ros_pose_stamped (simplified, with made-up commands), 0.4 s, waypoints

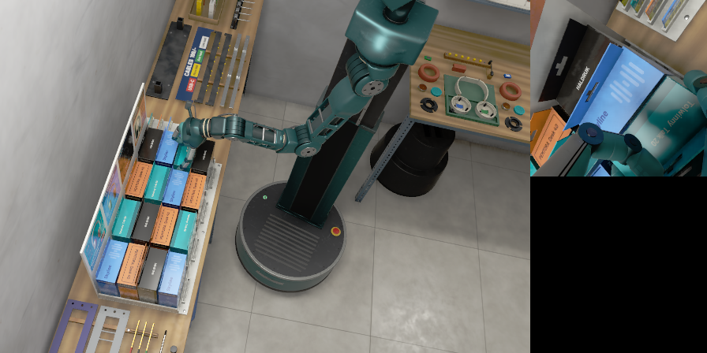R 331 -469 167, 15 -51 -85, -24 81 -53, 111, tips 0 28 101, 71 41 152, -71 41 152. Base. Camera 1162 0 1594, -52 -9 -85, -41 90 15
pose: {position: {x: 0.3314, y: -0.4688, z: 0.1665}, orientation: {x: -0.139, y: 0.951, z: -0.273, w: 0.040}}
gripper: {position: 0.1111}
thumb: {thumb_x: 0.0000, thumb_y: 0.0276, thumb_z: 0.1008}
index: {index_x: 0.0708, index_y: 0.0409, index_z: 0.1524}
middle: {middle_x: -0.0712, middle_y: 0.0411, middle_z: 0.1521}
base: {forward: 0.0000, left: 0.0000, turn_left: 0.000}

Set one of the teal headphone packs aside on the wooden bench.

pose: {position: {x: 0.3312, y: -0.4688, z: 0.1666}, orientation: {x: -0.140, y: 0.951, z: -0.273, w: 0.040}}
gripper: {position: 0.0929}
thumb: {thumb_x: 0.0000, thumb_y: 0.0263, thumb_z: 0.0985}
index: {index_x: 0.0654, index_y: 0.0381, index_z: 0.1524}
middle: {middle_x: -0.0641, middle_y: 0.0368, middle_z: 0.1534}
base: {forward: 0.0001, left: 0.0000, turn_left: -0.001}
